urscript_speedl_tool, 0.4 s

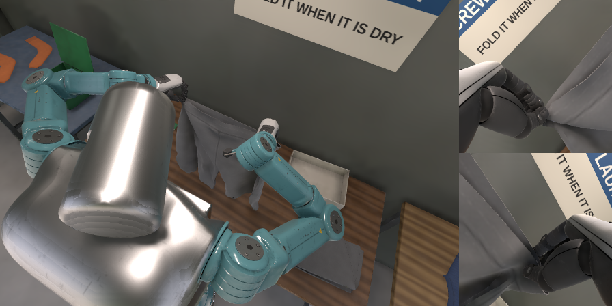R 186 606 480, 36 90 25, 26 -35 90, 0, tips 17 45 122, 22 58 126, 3 55 124. L -107 600 636, 27 93 27, -65 38 -66, 0, tips 13 -47 121, 21 -49 123, 6 -56 126. Base. Camera 1166, 8 81 57, 100 -10 0

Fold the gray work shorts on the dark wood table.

speedl(in_tool([-0.003, 0.001, -0.003, 0.00, -0.01, 0.02]), a=5) # right
rq_move(255) # right
set_thumb([-0.001, 0.003, -0.002]) # right
set_index([0.000, 0.000, 0.000]) # right
set_middle([0.000, 0.000, 0.000]) # right
speedl(in_tool([0.001, -0.001, 0.002, 0.00, -0.01, -0.03]), a=5) # left
rq_move(255) # left
set_thumb([0.001, -0.003, 0.000]) # left
set_index([0.000, 0.000, 0.000]) # left
set_middle([0.000, 0.000, 0.000]) # left
set_base([0.000, 0.000, 0.000])
